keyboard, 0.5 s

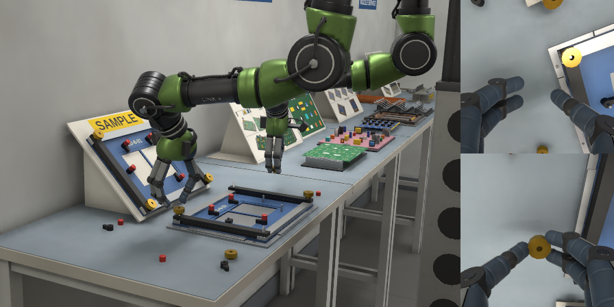R 133 397 1622, 0 100 0, -29 0 -96, 16, tips 0 -17 145, 12 17 147, -12 16 147. L -111 389 1279, -6 100 3, 80 3 60, 29, tips 0 24 146, 12 -23 147, -12 -23 146. Base. Camera 468, 1 22 98, 100 -3 0

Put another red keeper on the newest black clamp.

R> a91 f10 s25 q16 x15 L> a3 f4 s50 k5 e44 j10
